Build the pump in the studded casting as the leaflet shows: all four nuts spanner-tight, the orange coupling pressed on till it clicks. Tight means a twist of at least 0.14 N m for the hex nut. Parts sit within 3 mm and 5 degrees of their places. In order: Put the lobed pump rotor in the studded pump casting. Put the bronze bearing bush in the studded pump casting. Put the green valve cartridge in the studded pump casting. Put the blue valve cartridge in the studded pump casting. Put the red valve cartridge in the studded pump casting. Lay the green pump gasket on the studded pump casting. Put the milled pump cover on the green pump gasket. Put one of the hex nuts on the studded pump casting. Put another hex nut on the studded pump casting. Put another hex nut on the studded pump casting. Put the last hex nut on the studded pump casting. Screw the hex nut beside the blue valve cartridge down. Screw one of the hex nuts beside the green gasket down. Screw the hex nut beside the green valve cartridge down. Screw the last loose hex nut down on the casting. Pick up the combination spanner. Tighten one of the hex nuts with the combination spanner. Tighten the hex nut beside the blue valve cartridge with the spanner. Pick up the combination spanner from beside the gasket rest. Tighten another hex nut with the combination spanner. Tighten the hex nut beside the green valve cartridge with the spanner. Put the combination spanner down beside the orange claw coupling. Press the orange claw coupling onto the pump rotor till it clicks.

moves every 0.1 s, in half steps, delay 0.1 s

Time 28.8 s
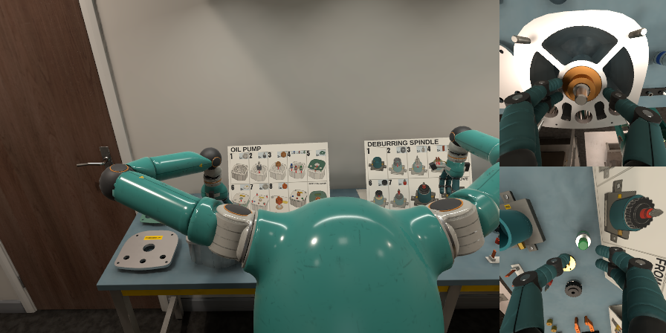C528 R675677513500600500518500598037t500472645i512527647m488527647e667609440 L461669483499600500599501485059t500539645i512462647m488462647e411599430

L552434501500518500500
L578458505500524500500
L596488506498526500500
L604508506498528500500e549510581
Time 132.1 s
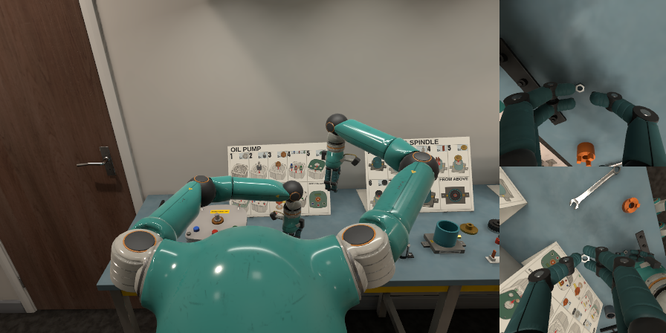C528 R564655502500600500451500413002t500490646i512508647m488509647e603606438 L525702478500600500555500584018t500518629i512483631m488483631e455627459

L498522500
L500518500
L500512500
L500506500
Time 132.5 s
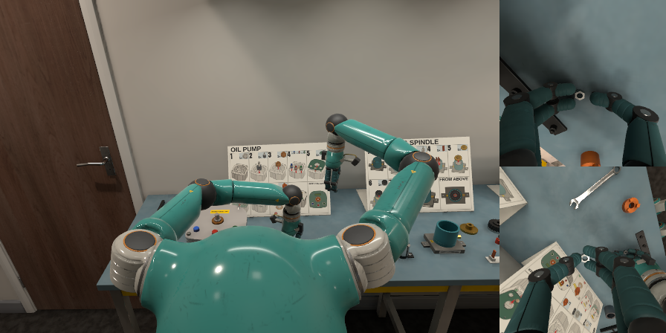C528 R564655502500600500451500413002t500490646i512508647m488509647e603606438 L524706479500600500557500582018t500518629i512483631m488483631e455629459

hold
hold
Lt500496500i500504500m500504500
Li500505500m500505500
Lt500496500i500505500m500505500
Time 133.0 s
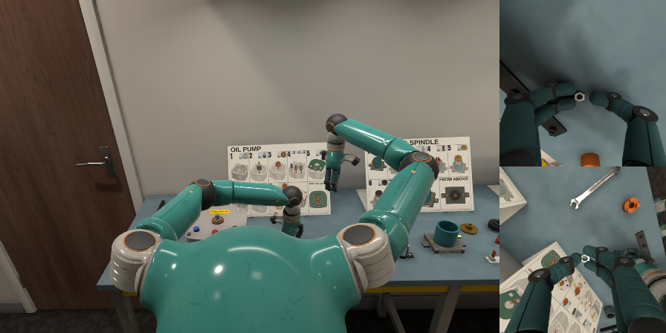C528 R564655502500600500451500413002t500490646i512508647m488509647e603606438 L524706479500600500557500582015t500516629i512484631m488484631e455630459

Lt500497500i500505500m500505500
Lt500497500i500505500m500505500
Lt500497500i500505500m500505500
Lt500496500i500505500m500505500
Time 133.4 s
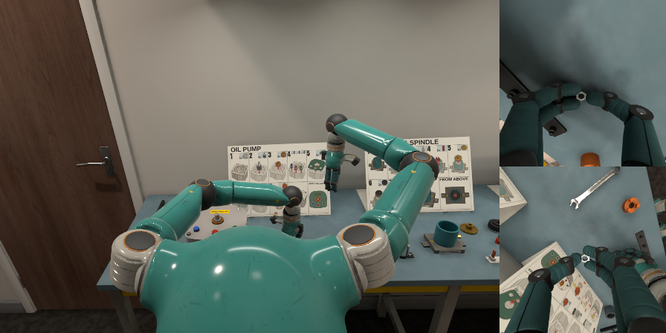C528 R564655502500600500451500413002t500490646i512508647m488509647e603606438 L524706478500600500557500582005t500513629i512490631m488490631e455630459

Lt500501500i500505500m500505500
L500502500t500500499i500501499m500501499
Lt500498498i500502498m500502498
L500502500m500500498
L500496500t500495499i500502499m500502499
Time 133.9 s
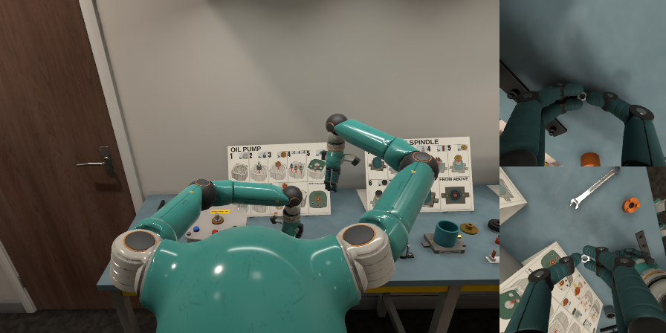C528 R564655502500600500451500413002t500490646i512508647m488509647e603606438 L524706478500600500557500582003t500513629i512492631m488493631e455630459

L500488500t500496499
L500482500i500503499m500503499
L500482500
L500480500
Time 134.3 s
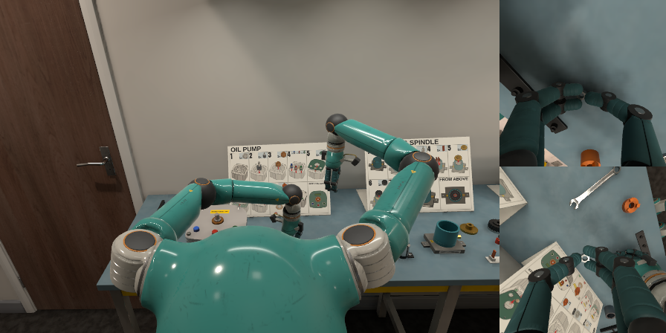C528 R564655502500600500451500413002t500490646i512508647m488509647e603606438 L524704478500600500557500582002t500511629i512492631m488492631e455628459

L500474500
L500456500
L500434500
L500410502500498500500
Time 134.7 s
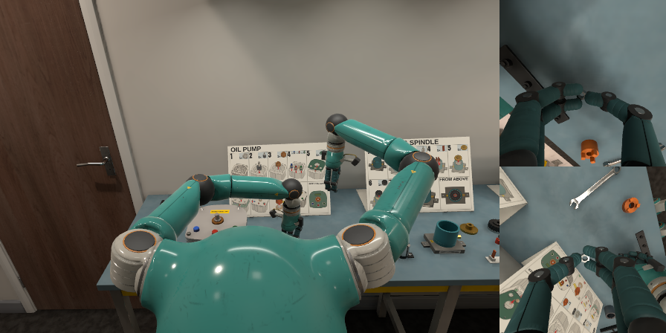C528 R564655502500600500451500413002t500490646i512508647m488509647e603606438 L524698478500600500557500582002t500511629i512492631m488492631e454625460

R496500500 L494398502500494500500
R470502502e485494511 L474398500500490502500
R440504502e471494522 L448410503498484502500
R414506503e458500532 L422434505498482500500
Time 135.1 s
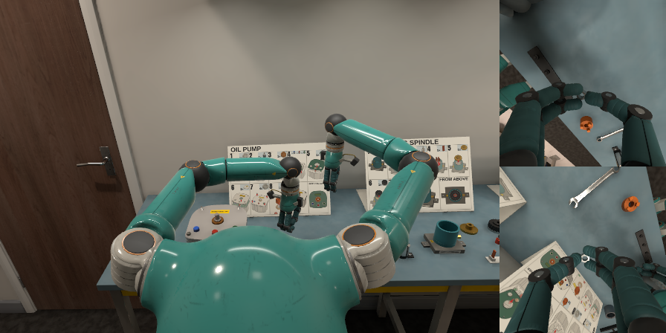C528 R561655502500600500451500413002t500490646i512508647m488509647e602606439 L522677479500600501554500584002t500511629i512492631m488492631e450613460

R398506504e448502539 L401456506498482500500
R392508503e437504540 L391474507498482500500e396478502
R392506503e434504538 L389482507500482500500
R394504504e428500536 L391484507500482500500
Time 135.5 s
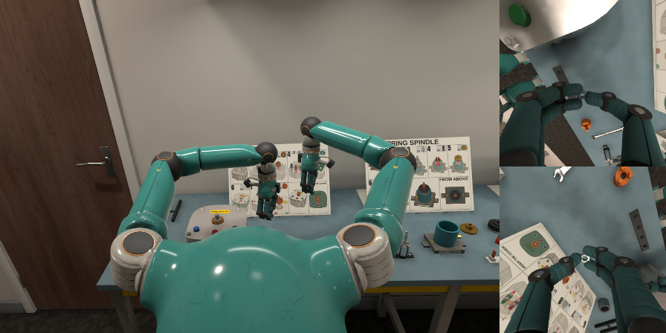C528 R541657502500600500451500413002t500490646i512508647m488509647e590606447 L502666480500600500542500591002t500511629i512492631m488492631e430606461

R394510504 L391490505498484502500
R394508504 L391486507498484502500
R394506504 L389484507500482502500
R394506504 L389486507500482502500
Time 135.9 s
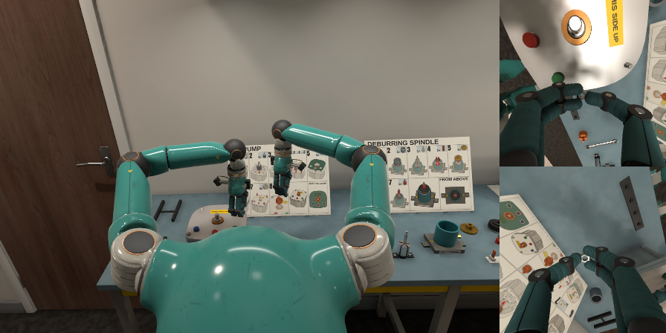C528 R517658503500600500451500413002t500490646i512508647m488509647e574607455 L478663481500600500530500596002t500511629i512492631m488492631e408603457

R394508504e405498514 L391486507500482500500
R396508504502500500500 L391486507500482500500
R400506502 L391484507500482500500
R410508503 L391486507498484502500e433488444
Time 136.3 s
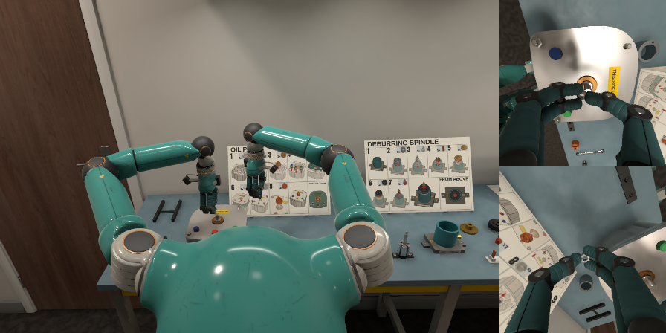C528 R494660504500600500451500413002t500490646i512508647m488509647e552607458 L454659483500600501516499599002t500511629i512492631m488492631e388602447

R422508503 L393486508498484502500
R442506502 L401486506500486500500
R460506500 L414488505500492500500
R480508501 L434492504500496502500
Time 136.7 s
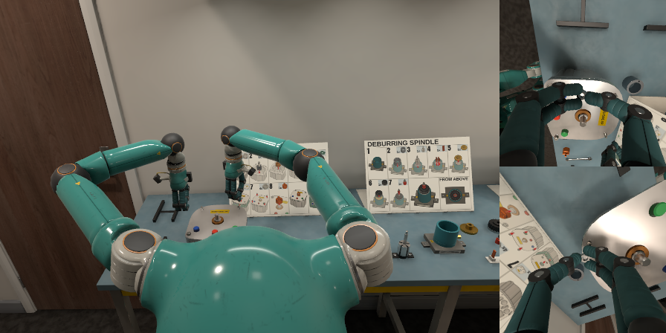C528 R477661504500600500451500413002t500490646i512508647m488509647e534609457 L431656484500600500504500600002t500511629i512492631m488492631e375600435

R494508502 L454496503
L472496502
R500502500 L486498501
L494500502
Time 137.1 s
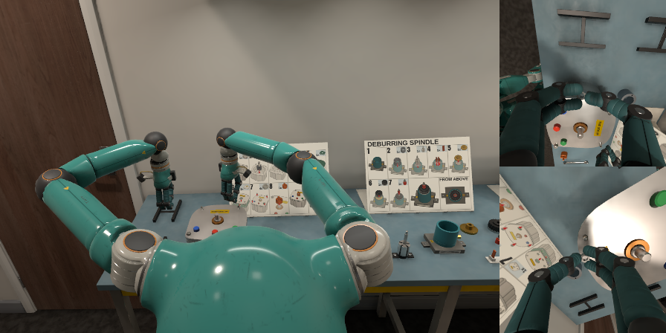C528 R474663504500600500451500413002t500490646i512508647m488509647e531610456 L420655485500600500502500600002t500511629i512492631m488492631e370600429

hold
hold
hold
R510502495496500498500
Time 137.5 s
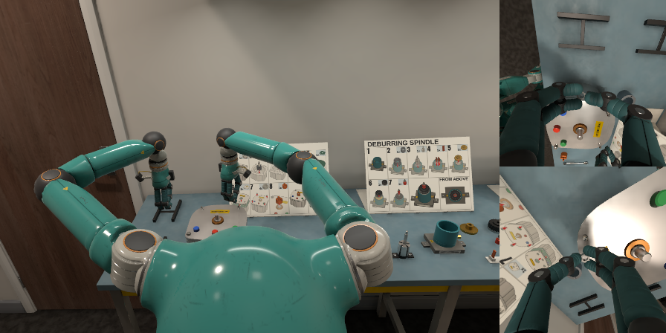C528 R474663504500600500451500413002t500490646i512508647m488509647e531610456 L419655485500600500502500600002t500511629i512492631m488492631e370600429

R519506489492500498500
R521508487492500498500
R519508487492500498500
R512508493494500498500
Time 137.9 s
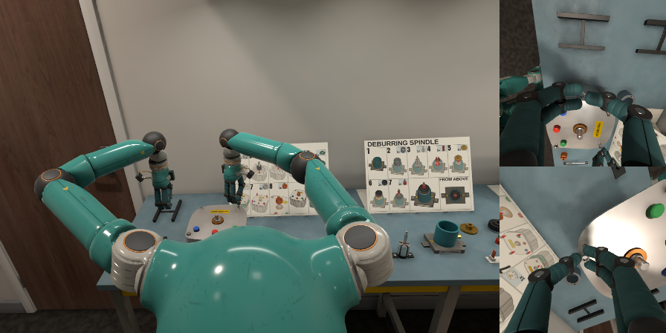C528 R477664502502600496451497413002t500490646i512508647m488509647e533610457 L419655485500600500502500600002t500511629i512492631m488492631e370600429

R504508496
R500506498
R500506500
R500508502
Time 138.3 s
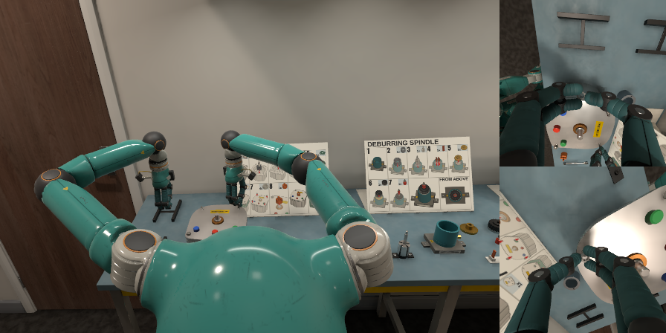C528 R478666501503600494451496413002t500490646i512508647m488509647e534611457 L419655485500600500502500600002t500511629i512492631m488492631e370600429

R500508500
R500506500
R500504500
R500504500
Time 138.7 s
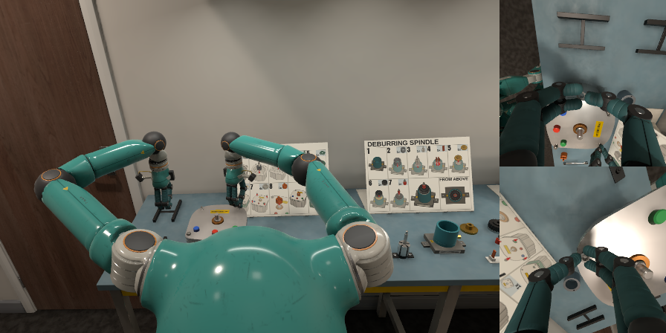C528 R479667501503600494451496413002t500490646i512508647m488509647e534612457 L419655485500600500502500600002t500511629i512492631m488492631e370600429

R500506500
R500506500
R500506500
R500504500
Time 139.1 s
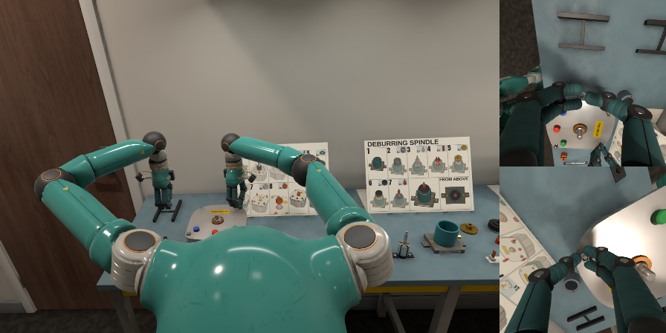C528 R478668501503600494451496413002t500490646i512508647m488509647e534613457 L419655485500600500502500600002t500511629i512492631m488492631e370600429

R500504500
hold
hold
R500500500
hold
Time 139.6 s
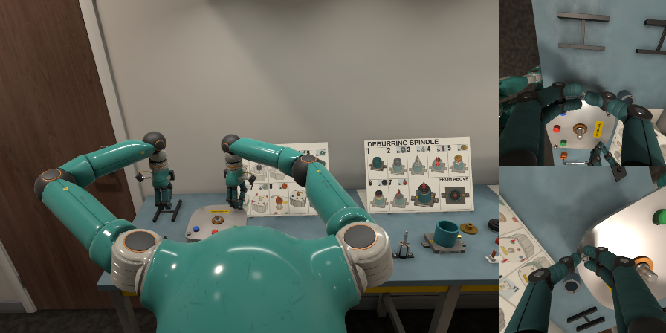C528 R478669501503600494451496413002t500490646i512508647m488509647e535613457 L419655485500600500502500600002t500511629i512492631m488492631e370600429

Rt500504498
Rt500501499i500499499m500499499
Rt500499500i500501500m500501500
Rt500498500i500502500m500502500
Rt500497500i500503500m500504500
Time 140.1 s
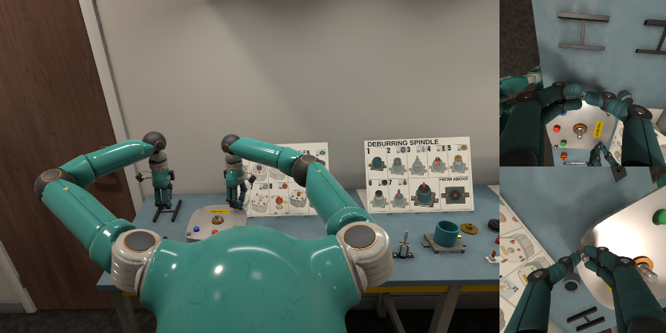C528 R478669501503600494451496413004t500489646i512510647m488510647e535613457 L419655485500600500502500600002t500511629i512492631m488492631e370600429

Rt500496500i500504500m500505500
Rt500494500i500509500m500508500
Ri500506500m500505500
hold
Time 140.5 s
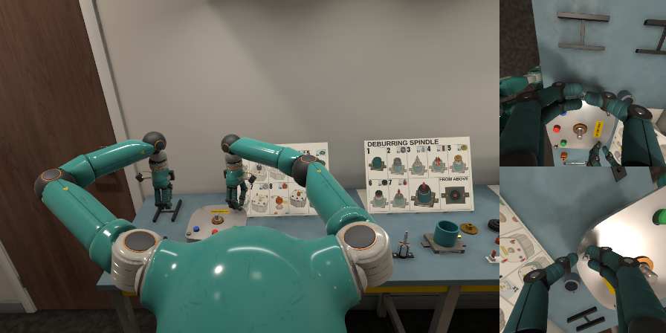C528 R478669501503600494451496413015t500484646i512515647m488516647e535613457 L419655485500600500502500600002t500511629i512492631m488492631e370600429

Rt500499500
Rm500499500
hold
R500498500
hold
R500496500 L504500502
R500492500 L521506511
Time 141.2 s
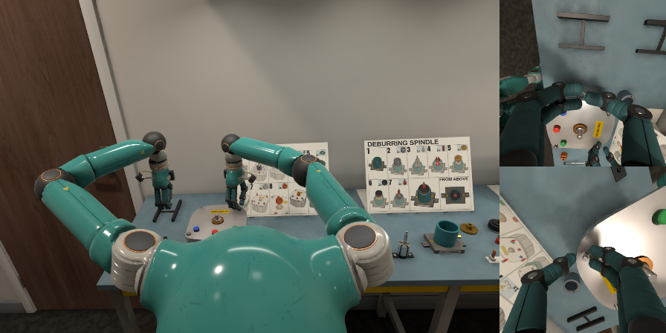C528 R478669501503600494451496413018t500482646i512517647m488517647e535613457 L419655485500600500502500600002t500511629i512492631m488492631e370600429

R502484500 L543514525
R516470501e518476499 L562522536
R536456498 L574526543500502500500
R568458498 L577526545e561508558
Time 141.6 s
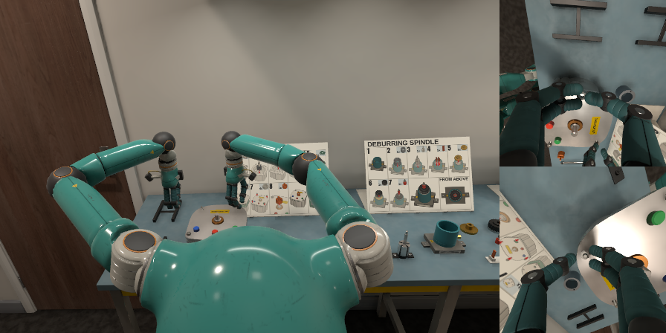C528 R480665501503600494451496413018t500482646i512517647m488517647e536611457 L427658490500600499502501600002t500511629i512492631m488492631e376602436

R592470498 L574524543
R594478498 L564520536502502500500
R582482497 L550520529
R562486496 L535514522
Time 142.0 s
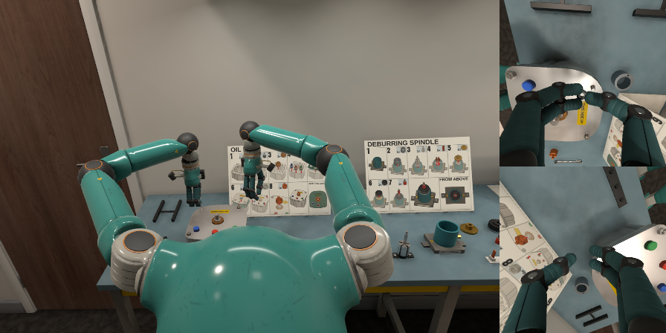C528 R497657501502600494451496413018t500482646i512517647m488517647e554607458 L443663499499600499504501600002t500511629i512492631m488492631e389604448

R544490497 L525510514
R526496500 L516504507
R514498501 L508502504
hold
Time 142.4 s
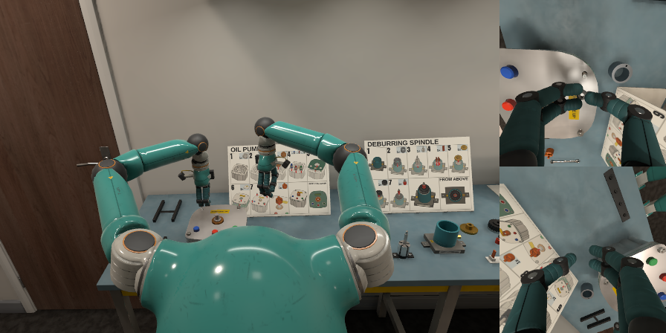C528 R508655500502600494451496413018t500482646i512517647m488517647e564606457 L449665502499600500504500600002t500511629i512492631m488492631e395606451

hold
L500500500
hold
L498500500498500500500
L490504501490500499500
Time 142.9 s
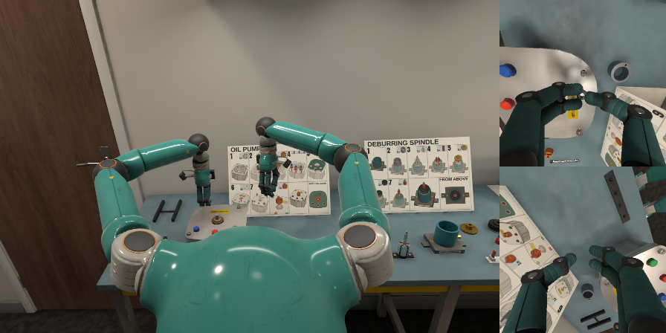C528 R508655500503600494451496413018t500482646i512517647m488517647e564606457 L449665503500600500504500600002t500511629i512492631m488492631e395606452

L480508503482500501500
L476510505480500501500
L478510505480500501500
L486508501488500501500
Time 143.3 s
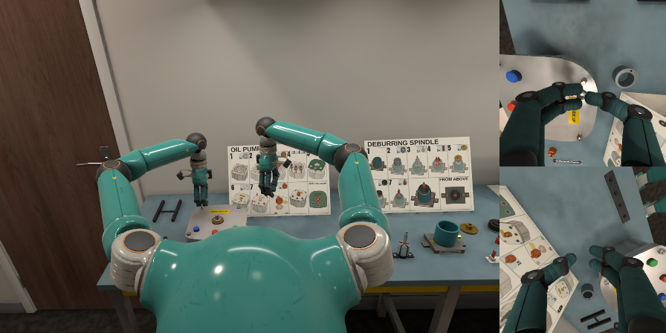C528 R508655500503600494451496413018t500482646i512517647m488517647e564606457 L446667503499599489504511599002t500511629i512492631m488492631e397608453

L496506500
L500506500
L500506500
L500508500
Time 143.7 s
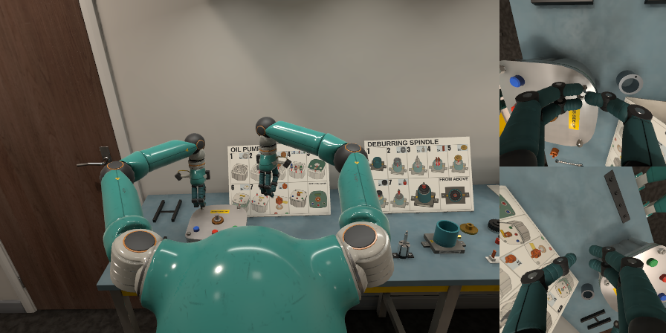C528 R508655500503600494451496413018t500482646i512517647m488517647e564606457 L444668503499599484504516599002t500511629i512492631m488492631e398609454

L500508502
L500506500
L500504500
L500504500
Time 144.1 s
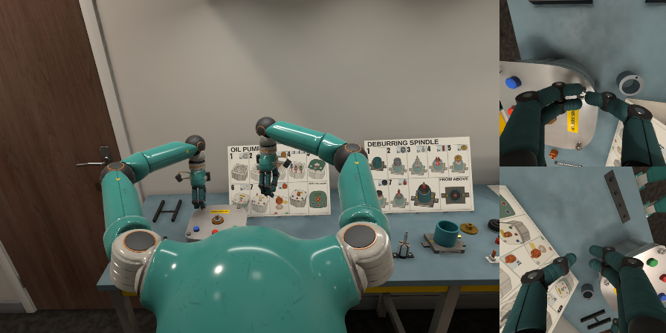C528 R508655500503600494451496413018t500482646i512517647m488517647e564606457 L444670503499599484504516599002t500511629i512492631m488492631e398609454

L500506500
L502506500
L502506500
L500504500
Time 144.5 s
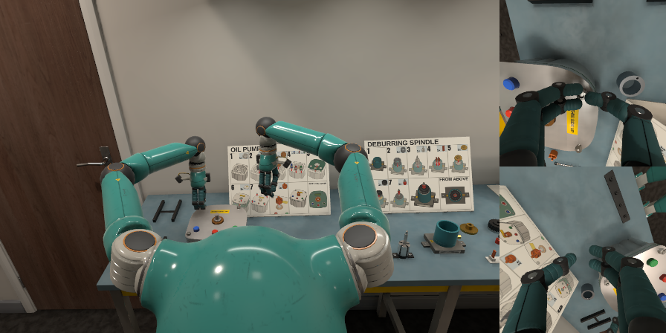C528 R508655500503600494451496413018t500482646i512517647m488517647e564606457 L444671503499599484504516599002t500511629i512492631m488492631e398610454

L500504500
hold
hold
L502500500
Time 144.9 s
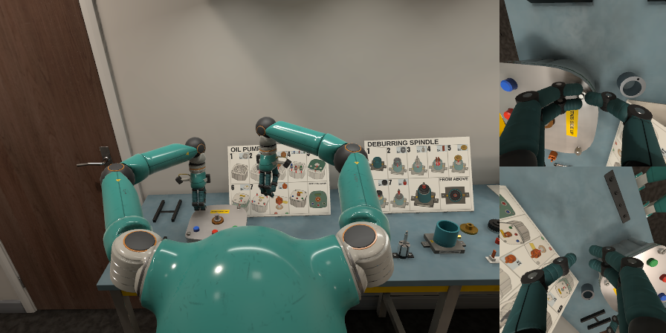C528 R508655500503600494451496413018t500482646i512517647m488517647e564606457 L444672503499599484504516599002t500511629i512492631m488492631e398610454

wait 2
Lt500499500i500501500m500501500
Lt500501500i500499500m500499500
Lt500502500i500498500m500498500
Lt500504500i500496500m500496500
Lt500505500i500495500m500495500
Lt500505500i500491500m500492500
hold
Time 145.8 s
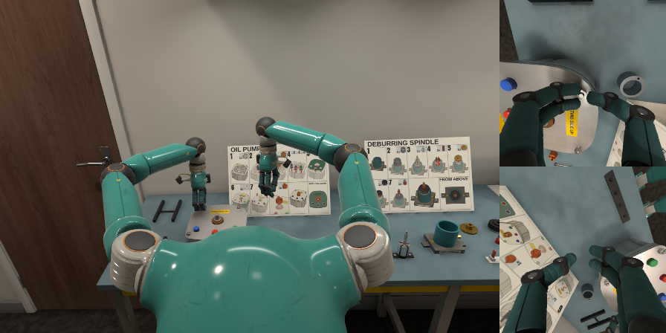C528 R508655500503600494451496413018t500482646i512517647m488517647e564606457 L444672503499599484504516599008t500515630i512489631m488489631e398611454

Li500496500
hold
L500498500i500501499
hold
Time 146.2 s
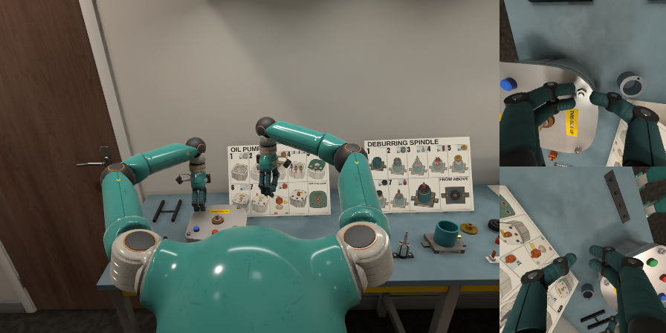C528 R508655500503600494451496413018t500482646i512517647m488517647e564606457 L444672503499599484504516599018t500518630i512482631m488483631e398611454

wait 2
L500498500
L500492500
L500484500
L498476500
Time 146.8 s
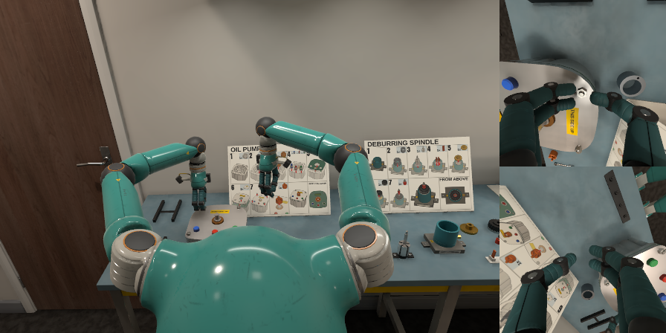C528 R508655500503600494451496413018t500482646i512517647m488517647e564606457 L444671503499599484504516599018t500518630i512483631m488483631e398610454

L498470500
L500466500
L500468500
L500480500
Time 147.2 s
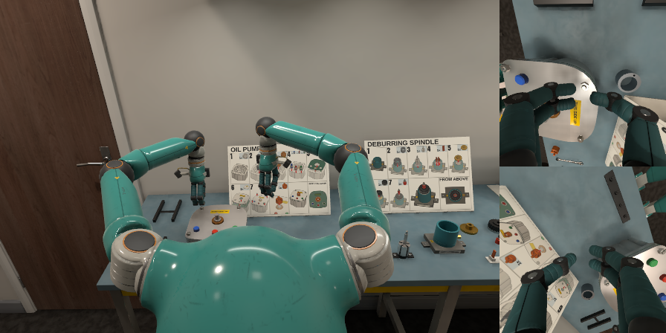C528 R508655500503600494451496413018t500482646i512517647m488517647e564606457 L444665503499599484504516599018t500518630i512483631m488483631e399607454

hold
hold
hold
Lt500502502i500498502m500498502
Lt500512511i500486512m500486511
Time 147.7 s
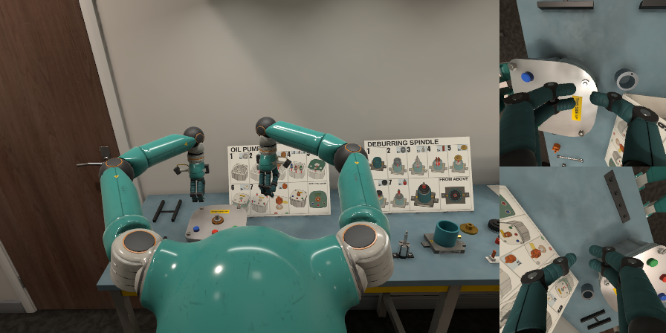C528 R508655500503600494451496413018t500482646i512517647m488517647e564606457 L444662503499599484504516599018t500518630i512483631m488483631e399606454

Lt500532517i500465518m500465517
Lt500546514i500455514m500456514
Lt500544505i500461505m500461505
Lt500526500m500477500
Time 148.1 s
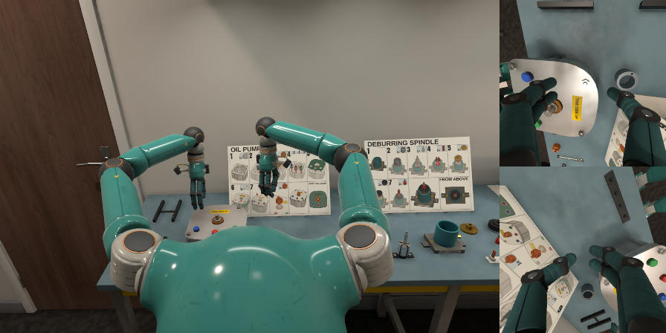C528 R508655500503600494451496413018t500482646i512517647m488517647e564606457 L444662503499599484504516599091t500554648i512446649m488446649e399606454

Lt500514498i500486498m500486498
hold
Lm500496499
B500501500
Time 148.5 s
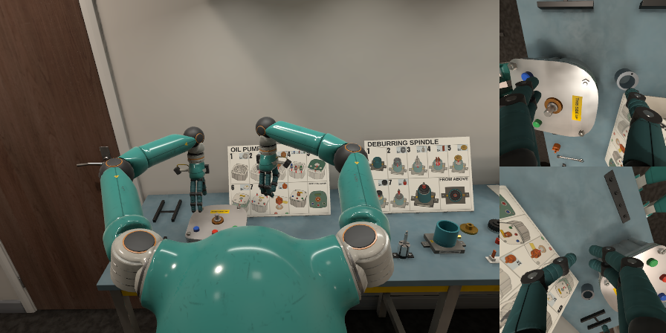C528 R508655500503600494451496413018t500482646i512517647m488517647e564606457 L444662503499599484504516599126t500575646i512427647m488427647e399606454

B500503500
B500508500
B500513500
B500518500
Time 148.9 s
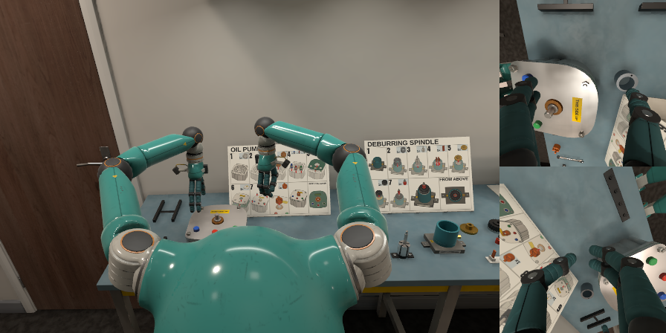C528 R507655501502600494451496413018t500482646i512517647m488517647e563606457 L442662503499599484504516599126t500575646i512426647m488427647e397606454

B500523499
B500527499
B501530499
B501532500
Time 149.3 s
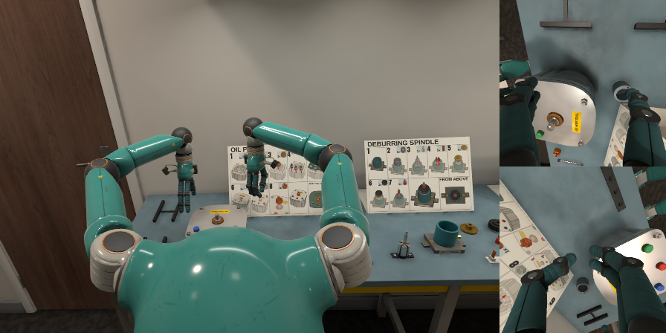C528 R496655501503600494451496413018t500482646i512517647m488517647e553606457 L432662503499599484504516599126t500575646i512426647m488426647e388606454

B500534500
B500535499
B500536499
B500536499
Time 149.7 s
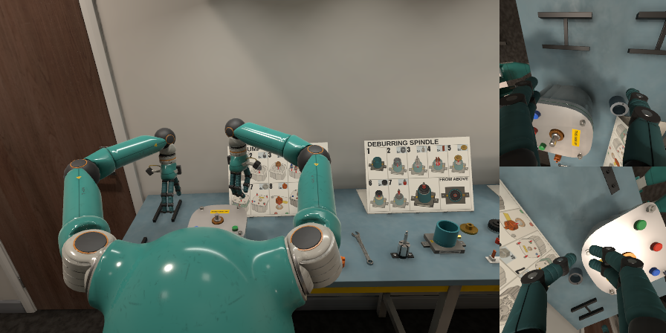C528 R481655501503600494451496413018t500482646i512517647m488517647e538606458 L417662504499599484504516599126t500575646i512426647m488426647e373606455

B500535499
B500534499
B500531500
B500527500
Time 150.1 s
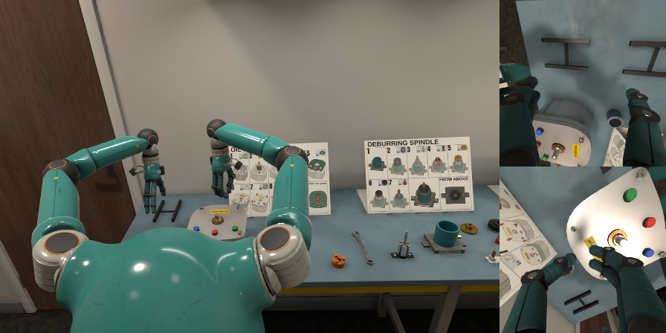C528 R466655502503600494451496413018t500482646i512517647m488517647e523606458 L401662505499599484504516599126t500575646i512426647m488426647e358606456

B500524499
B501519499
B501515500
B500510500
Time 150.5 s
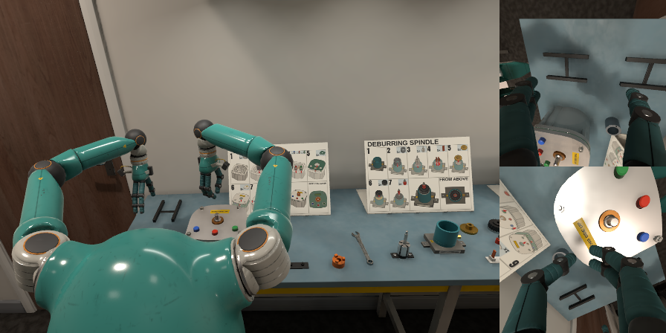C528 R456655502503600494450496413018t500482646i512517647m488517647e513606458 L392662505499599484505516599126t500575646i512426647m488426647e347606456

hold
hold
hold
hold
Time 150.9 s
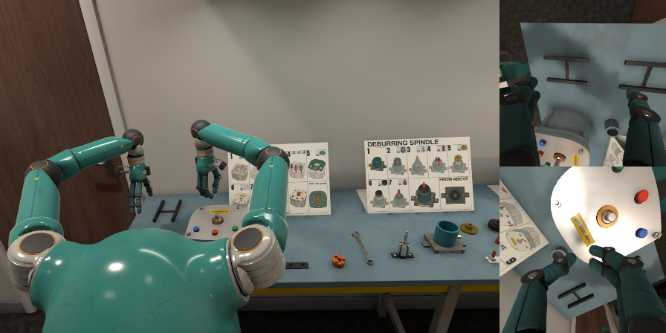C528 R455655502503600494450496413018t500482646i512517647m488517647e510606458 L390662505499599484505516599126t500575646i512426647m488426647e345606456

hold
hold
hold
hold
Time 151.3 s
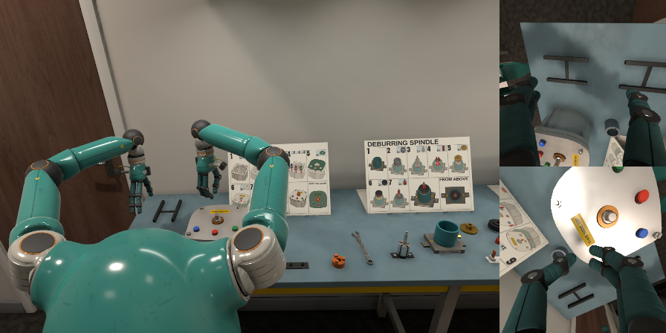C528 R455655502503600494450496413018t500482646i512517647m488517647e510606458 L390662505499599484505516599126t500575646i512426647m488426647e345606456

R522506499500488500500t500501500i500499500 L519498483t500494500i500506500m500506500
R546512499502474502500 L540496466500496500500t500488500i500512500m500512500
R560516498502458504500 L561496452504482502500t500489500i500511500m500511500
R562516496504444504500 L574500440506466504500t500490499i500510499m500510499
